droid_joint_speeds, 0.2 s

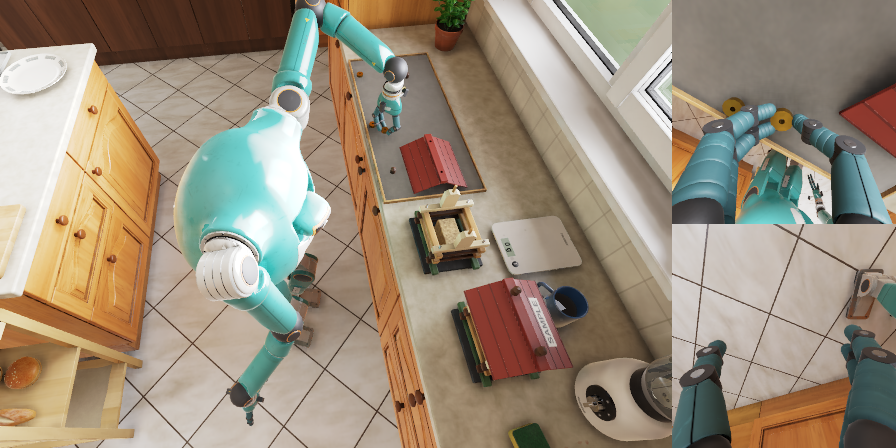R joints 34 1 143 67 164 53 -35, 3 -435 414, 1 0 -100, 0 100 0, 126, tips 0 -75 146, 12 74 147, -12 74 147. L joints 91 117 -92 124 -80 70 -13, 309 453 943, 0 0 -100, 79 -62 0, 17, tips 0 17 145, 12 -17 147, -12 -17 146. Torso joints 466. Base. Camera 307 -484 1866, -9 49 -86, 98 18 0

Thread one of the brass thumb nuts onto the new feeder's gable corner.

[0.00, 0.00, 0.00, 0.00, 0.00, 0.00, 0.00, 0.00, 0.000, 0.000, 0.000, 0.000, 0.000, 0.000, 0.000, 0.000, 0.000, 0.14, -0.54, 0.30, -0.41, 0.15, 0.34, 0.15, 0.98, 0.000, 0.000, 0.000, 0.000, 0.000, 0.000, 0.000, 0.000, 0.000, 0.000, 0.000, 0.000, 0.00]
